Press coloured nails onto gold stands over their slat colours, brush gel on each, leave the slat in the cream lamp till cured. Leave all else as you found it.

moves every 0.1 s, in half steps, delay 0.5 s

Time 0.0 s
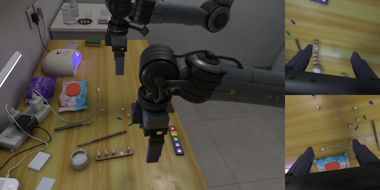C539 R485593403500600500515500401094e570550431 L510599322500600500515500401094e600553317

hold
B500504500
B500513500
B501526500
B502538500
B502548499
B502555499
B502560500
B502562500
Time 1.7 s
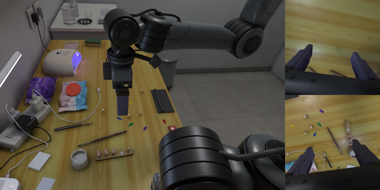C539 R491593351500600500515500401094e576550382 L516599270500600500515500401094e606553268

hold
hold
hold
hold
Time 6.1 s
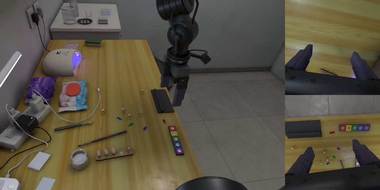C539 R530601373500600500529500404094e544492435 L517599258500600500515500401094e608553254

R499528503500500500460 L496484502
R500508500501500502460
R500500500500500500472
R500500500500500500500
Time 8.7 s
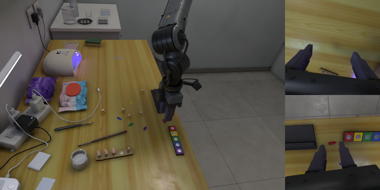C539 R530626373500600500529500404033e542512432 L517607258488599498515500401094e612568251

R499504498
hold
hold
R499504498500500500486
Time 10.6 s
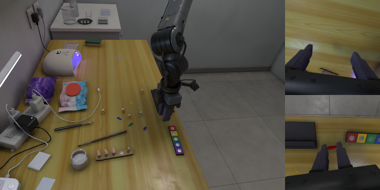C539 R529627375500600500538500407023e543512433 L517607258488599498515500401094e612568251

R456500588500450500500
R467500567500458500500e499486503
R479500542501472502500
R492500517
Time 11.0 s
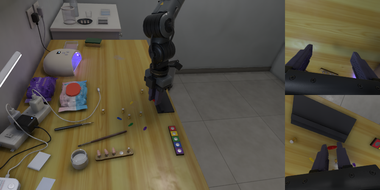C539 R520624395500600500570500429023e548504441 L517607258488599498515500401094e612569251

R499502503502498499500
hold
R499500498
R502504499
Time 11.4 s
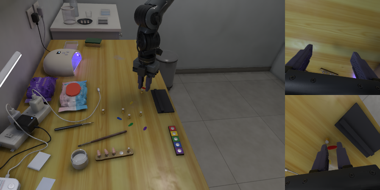C539 R510624414501600499591499459023e551500444 L517607258488599498515500401094e612569251

R502514499
R501520497
R499518498
R498514501
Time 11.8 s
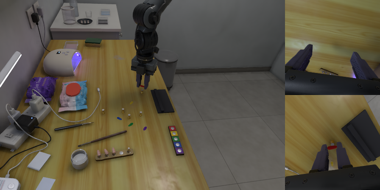C539 R509624416500600500593500464023e550500443 L517607258488599498515500401094e612568251

R500510500
R500506500
hold
hold
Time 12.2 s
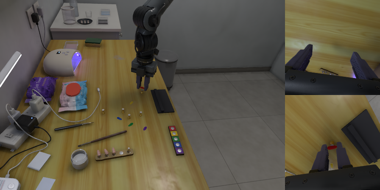C539 R509627415501600500593500464023e550501442 L517607258488599498515500401094e612568251

R500492500
R503478497500498500500
R510466483500484500500
R519466463500468500500
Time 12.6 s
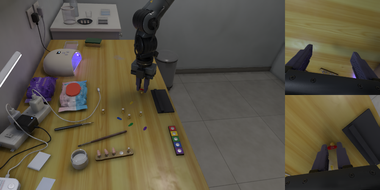C539 R509629415501600500593500464023e549502442 L517607258488599498515500401094e612568251

R533480437500458500500
R547494413500450500500
R551500403500446500500e471502478
R550500406500448500500
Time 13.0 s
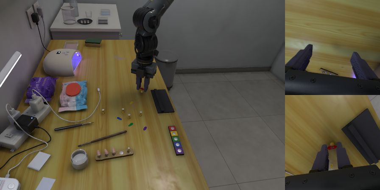C539 R509628415500600500593500464023e550501443 L517608258488599498515500401094e612568251

R548500406498448501500
R553502407499448498500
R553500407499448498500
R549500408500448500500e452518442
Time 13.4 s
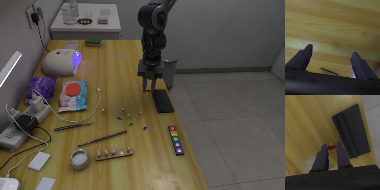C539 R516622402500600500600500495023e549499443 L517607258488599498515500401094e612568251

R539500426500456500500
R528500446500468500500
R515500474500482500500
R504500494
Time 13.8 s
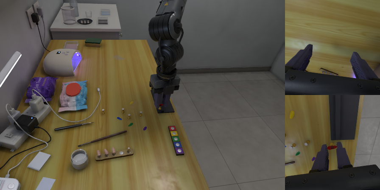C539 R528622381500600500594500535023e541502435 L517607258488599498515500401094e612568251

R500500500
hold
hold
hold
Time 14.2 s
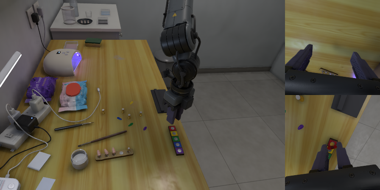C539 R536622365500600500578500562023e533506424 L517607258488599498515500401094e612568251

R501502502
R501510502
R500520500
R500520500
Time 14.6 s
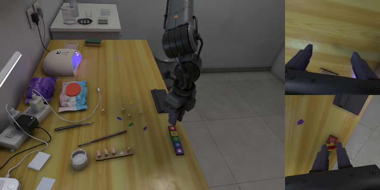C539 R537622363500600500575500566023e532507423 L517607258488599498515500401094e612568251

R500512500
hold
hold
hold
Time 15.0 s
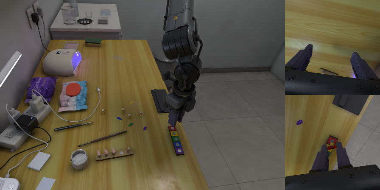C539 R537623363500600500575500566023e532507423 L517607258488599498515500401094e612568251

R500500500500500500510
hold
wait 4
R496492500
R487480501
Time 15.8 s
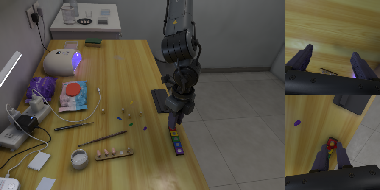C539 R537626363500600500575500566023e533509422 L517607258488599498515500401094e612568251

R468478501500494500500
R441488500500484500500e484478489
R423498499500474500500e479482478
R414504499500466500500e480488474
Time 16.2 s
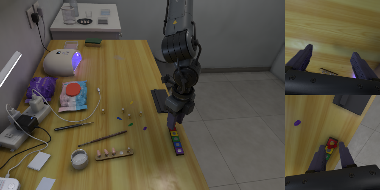C539 R537626363500600500575500566033e533509422 L517607258488599498515500401094e612568251

R423512499500466500500e481494473
R441520500500472500500e483500472
R463520501500480500500
R483510501
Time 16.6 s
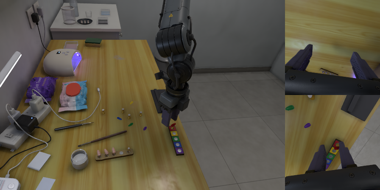C539 R530622364500600500571500570033e531505421 L517608258488599498515500401094e612568251

hold
hold
hold
R500518500
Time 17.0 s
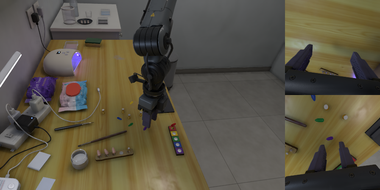C539 R514625363500600500552500585033e527504415 L517607258488599498515500401094e612569251

R501534502500498500500
R503532501
R500522500
R498514501
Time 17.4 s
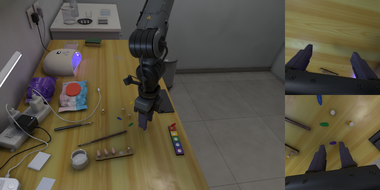C539 R511626364500600500549500587033e526504414 L517607258488599498515500401094e612569251

R498508501
R500504500
hold
hold
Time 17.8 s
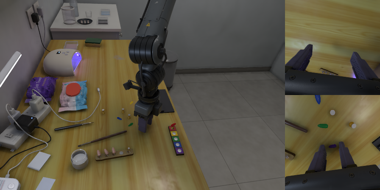C539 R512632364500600500548500588033e526507413 L517607258488599498515500401094e612569251

R500504500500500500482 L500500500
hold
hold
hold
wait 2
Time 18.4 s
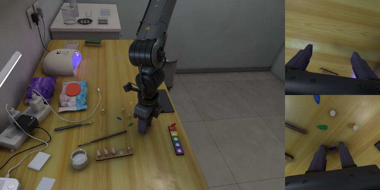C539 R511633364500600500548500588033e526509412 L517608258488599498515500401094e612569251

hold
R501504497500500500494
R501496497
R501484497
R495468504498508501500
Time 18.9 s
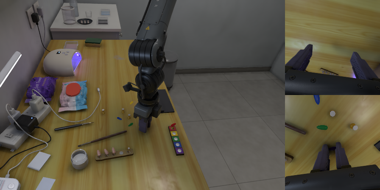C539 R511633364500600500548500588019e526509412 L517608259488599498515500401094e612569251

R484456514500520500500
R469462529500530500500
R449478542500540500500
R443492549500540500500e506492513
R449498542500532500500e502496505
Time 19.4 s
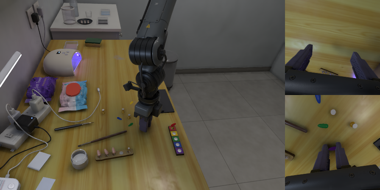C539 R511631363500600500549500587019e526508412 L517608258488599498515500401094e612569251

R465500529500522500500e501498502
hold
R497500503
hold
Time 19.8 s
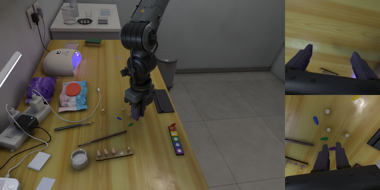C539 R503624371500600500569500572019e528504418 L517607258488599498515500401094e612569251

R500500500
R500506500
R498516501
R497522499
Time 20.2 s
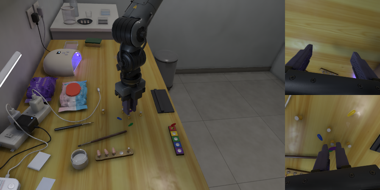C539 R497624376500600500578500563019e529503419 L517607258488599498515500401094e612568251

R499520498
R500514500
R501508502
R501506502
hold
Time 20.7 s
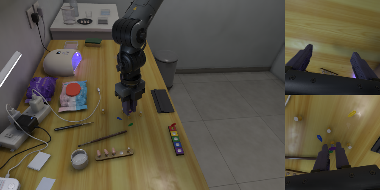C539 R496626376500600500578500563019e529504419 L517608258488599498515500401094e612568251

hold
R500492500
R502476499500502500500
R508460494500508500500
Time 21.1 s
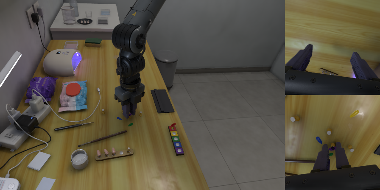C539 R496629376500600500578500563019e528506417 L517607258488599498515500401094e612568251

R520454482502516499500
R546468460502522499500
R570486440500526500500
R579496432500528500500e493512485
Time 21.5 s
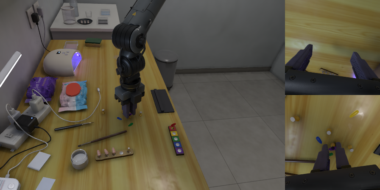C539 R496628376500600500578500563019e529505418 L517608258488599498515500401094e612568251

R581500431500528500500
R579500432500526500500
R580500434499526498500
R579500432499528498500
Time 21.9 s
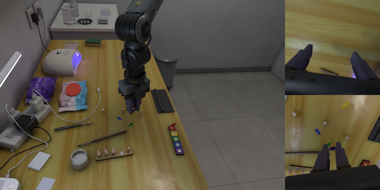C539 R502620372500600500584500554019e529502421 L516607259488599498515500401094e612568251

R575502434500528500500
R563500446500522500500e489526455
R546500462499516498500
R524500480499510498500
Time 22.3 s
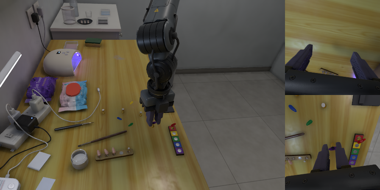C539 R520619357499600500594500535019e528507416 L517607258488599498515500401094e612569251

hold
hold
hold
hold
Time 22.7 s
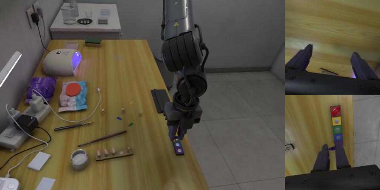C539 R536619342500600500599500516019e526514407 L517608258488599498515500401094e612569251

hold
R500510500501500502500
R502520499
R504524498
R502526499
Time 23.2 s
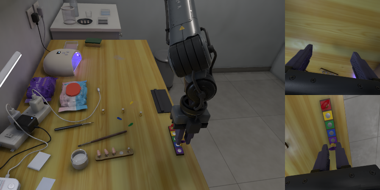C539 R539619340500600500599500511019e526515405 L517607258488599498515500401094e612569251

R500520500
R498510501
R500504500
R500502500
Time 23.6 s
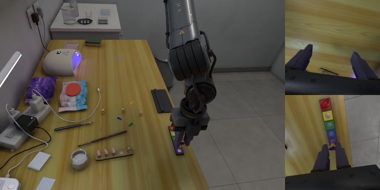C539 R539622340500600500599500511019e526516404 L517607258488599498515500401094e612569251

hold
hold
R500500500500500500514
hold
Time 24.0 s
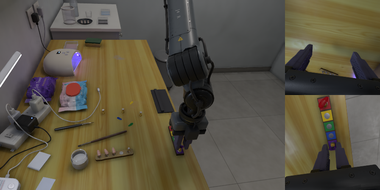C539 R539626340500600500599500511019e527519403 L517607258488599498515500401094e612569251

hold
hold
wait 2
R496492502
R490480507
